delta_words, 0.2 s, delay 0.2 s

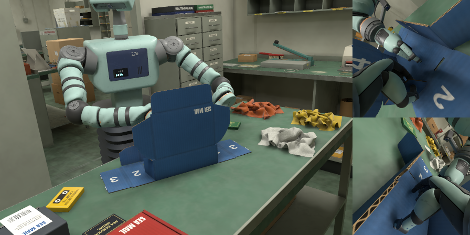R -6 498 1022, 5 99 -13, 92 0 39, 48, tips 12 -4 102, 12 75 101, 5 37 62. L 86 480 1020, 12 96 -24, 91 -1 42, 0, tips 12 -28 91, 17 -40 90, 5 -40 55. Base. Camera 510, -2 32 95, 100 7 0

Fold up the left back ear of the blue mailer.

R left 19 up 44 near 7 tipaway 4 cw 1 tipleft 1 close 20t501516488i501490490m500500500 L left 2 down 14 near 1 tipleft 1t506480487i503514488m500502499 B500500500
